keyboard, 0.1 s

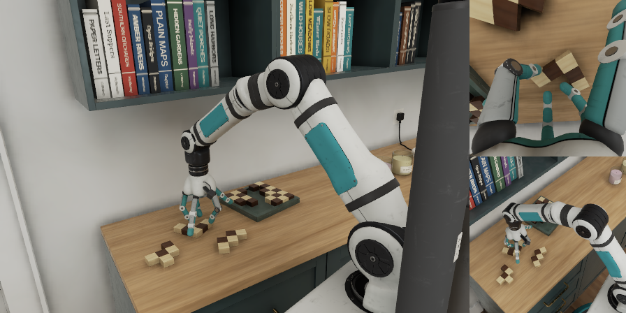R -124 523 978, 0 100 0, -87 0 49, 46, tips 0 -31 146, 113 -37 129, 18 25 146, -18 25 147, -110 -36 131. Base. Camera 564, -1 32 95, 100 4 0

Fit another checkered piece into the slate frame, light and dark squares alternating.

-
